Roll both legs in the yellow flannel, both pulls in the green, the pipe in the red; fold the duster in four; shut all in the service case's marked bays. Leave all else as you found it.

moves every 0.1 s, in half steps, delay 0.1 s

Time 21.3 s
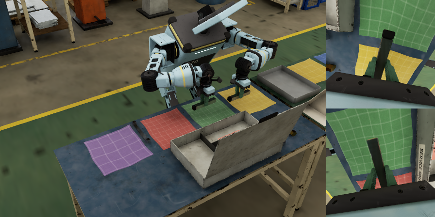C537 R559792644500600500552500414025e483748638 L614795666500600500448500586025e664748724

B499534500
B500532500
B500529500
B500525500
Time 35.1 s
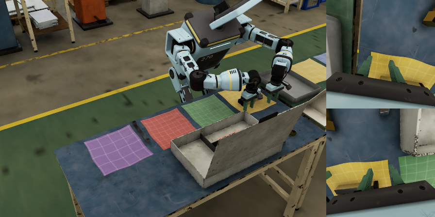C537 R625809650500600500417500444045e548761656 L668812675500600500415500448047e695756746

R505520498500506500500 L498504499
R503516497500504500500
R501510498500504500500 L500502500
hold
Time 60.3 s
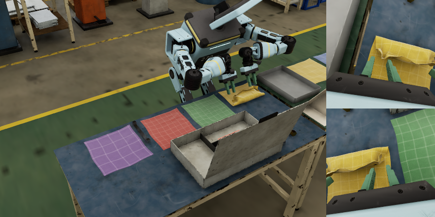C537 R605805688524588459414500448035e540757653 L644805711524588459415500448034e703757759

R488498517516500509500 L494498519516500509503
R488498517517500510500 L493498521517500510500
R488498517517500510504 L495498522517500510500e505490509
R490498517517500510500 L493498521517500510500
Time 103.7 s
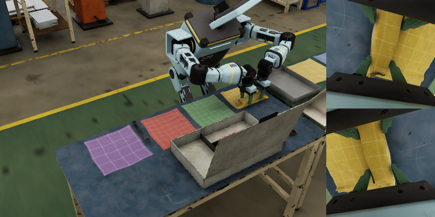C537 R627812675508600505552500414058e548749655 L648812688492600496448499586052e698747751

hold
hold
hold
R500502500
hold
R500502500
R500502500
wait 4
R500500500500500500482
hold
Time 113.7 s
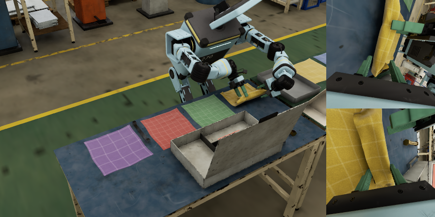C537 R624808679543571444537430439052e550747655 L650802685456571556463429560049e677755731

L495502511500500500505
L492504514
L490504517
L490506517
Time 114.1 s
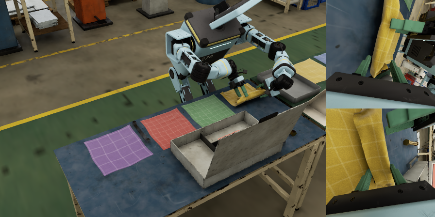C537 R624808679543571444537430439052e550747655 L649802687456571556463429560054e679755732

L490510517
L490514517e515502511
L488518517e513502510
L490518517
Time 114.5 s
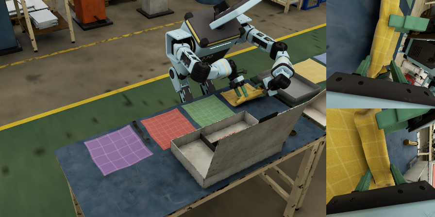C537 R624808679543571444537430439052e550747655 L647804691456571556463429560054e683756735

L491516516
L493512510
L497510507
hold
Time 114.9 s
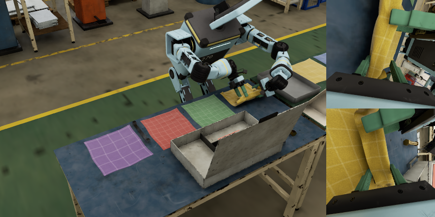C537 R624808679543571444537430439052e550747655 L645808694456571556463429560054e685758737

hold
L498500499500500500493
hold
L501500498
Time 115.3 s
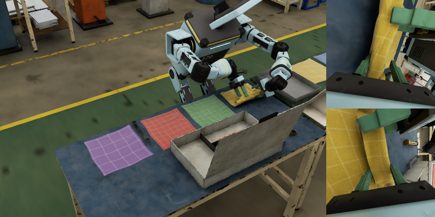C537 R624808679544571444537430439052e550747655 L645809694456571556463429560048e685758737

hold
L500500500499500502493
L500502500
L501502498500500500492
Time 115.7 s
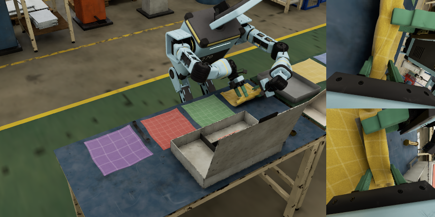C537 R624808679544571444537430439052e550747655 L645809694456571555463429561041e685758737

L502504496
L502504496500500500493
hold
L501502498
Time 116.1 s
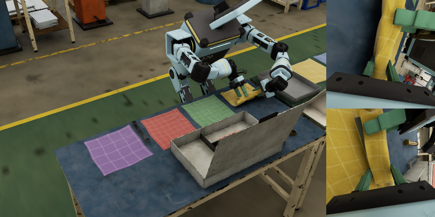C537 R624808679543571444537430439052e550747655 L645809693456571555463429560031e685759737

L501502498500502500500
L501502498
hold
R500500500501500498500
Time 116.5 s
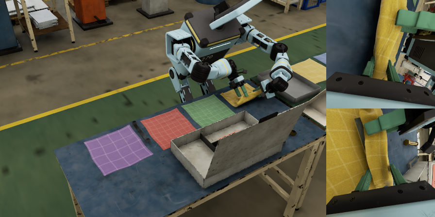C537 R624808679543571444537430440052e551747655 L646810693456570556463429560031e684759736

L500502500498500499490
hold
L500500500
L500502500498500499490
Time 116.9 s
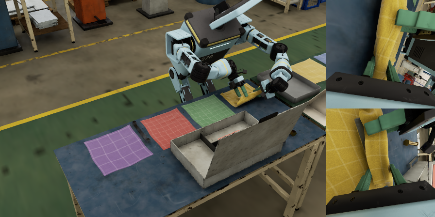C537 R624808679544571444537429439052e550747655 L646810693456570557464428560029e683759736

L500502500498500499490
L500502500498500499490
hold
hold
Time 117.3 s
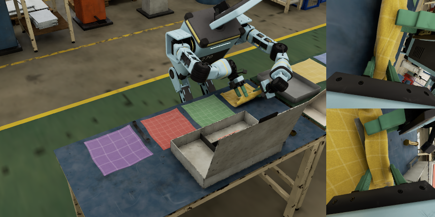C537 R624808679544571445537430439052e550747655 L646810693456570557463428559029e684759736

hold
hold
hold
hold
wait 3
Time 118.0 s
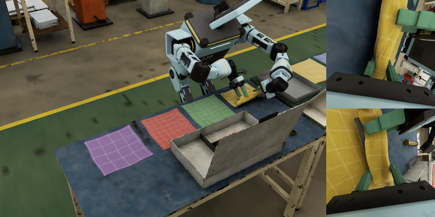C537 R624808679544571444537430439052e550747655 L646810693456570557463428559029e684759736

hold
hold
hold
hold
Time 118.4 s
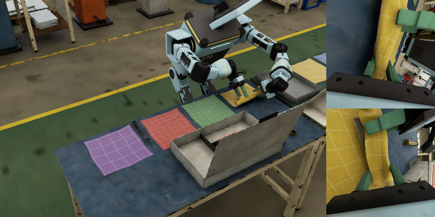C537 R624808679544571445537430439052e550747655 L646810693456570557463428559029e684759736

hold
hold
hold
hold
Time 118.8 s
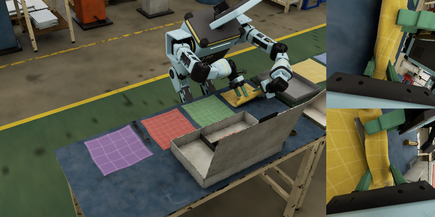C537 R624808679544571445537430439052e550747655 L646810693456570557463428559029e684759736

hold
hold
hold
hold
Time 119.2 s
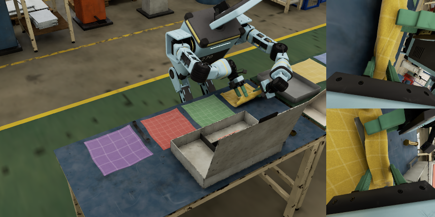C537 R624808679544571444537430439052e550747655 L646810693456570557463428559029e684759736

hold
hold
hold
hold
hold
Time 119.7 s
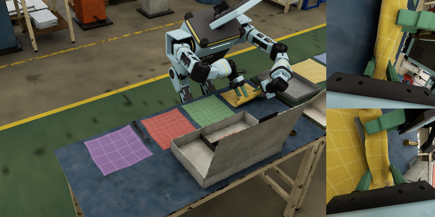C537 R624808679544571444537429439052e550747655 L646810693456570557463428559029e684759736

hold
hold
hold
hold
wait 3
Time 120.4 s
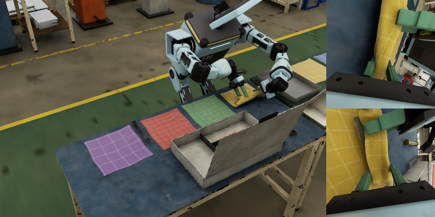C537 R624808679544571444537429439052e550747655 L646810693456570557463428559029e684759736

hold
hold
hold
hold
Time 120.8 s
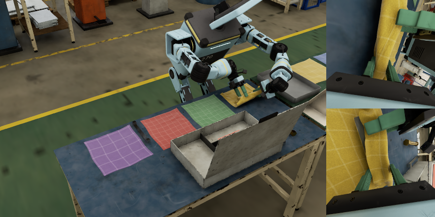C537 R624808679544571444537430439052e550747655 L646810693456570557463428559029e684759736

hold
hold
L498502499496502500500
hold
hold
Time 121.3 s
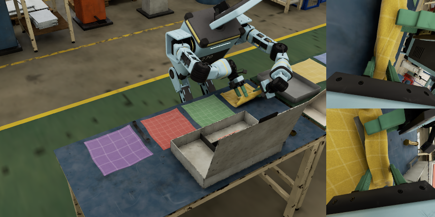C537 R624808679544571444537430439052e550747655 L646810693456570556463429560029e684759736

hold
hold
hold
R502498501
hold
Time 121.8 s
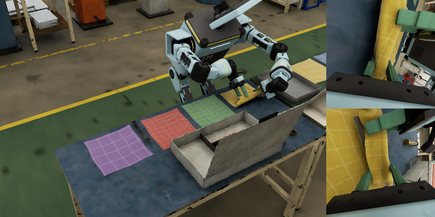C537 R624808679544571444537430439052e550747655 L646810693456570556463429560029e684759736

hold
hold
hold
hold
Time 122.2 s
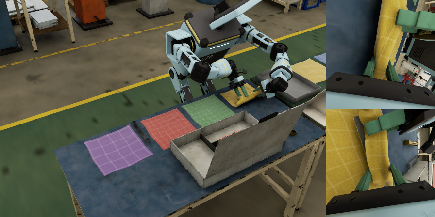C537 R624808679544571444537430439052e550747655 L646810693456570556463429560029e684759736

hold
hold
R503500497500500500510
R504498495500500500513
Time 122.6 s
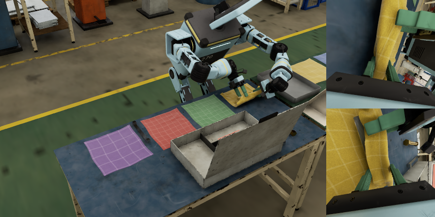C537 R624808679544571444537430439052e550747655 L646810693456570556463429560029e684759736

R502496496
R497494501
R496490505
R493488510
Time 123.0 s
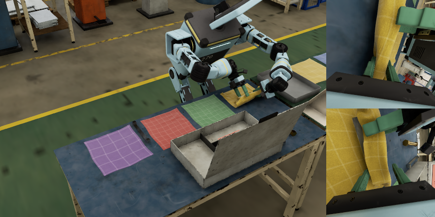C537 R625807679544571445537430439065e550746655 L645810693456570556464429560028e684759736

R492484514
R490480517498500499503
R490480517
R492480512
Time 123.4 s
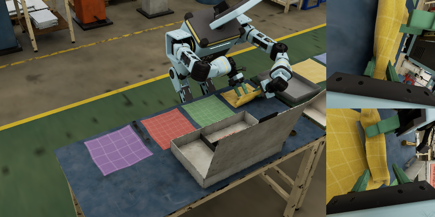C537 R623803682544570444537429440068e551744656 L645810693456570556464429560028e684759736

R496484505504500502500e497484501 L502502501493500495500
R500486500507500503500e492480499 L501502503488500492500
R500486500510500507500e488484497 L501502503484500491500
R501488498515500511503 L501502503481500489500
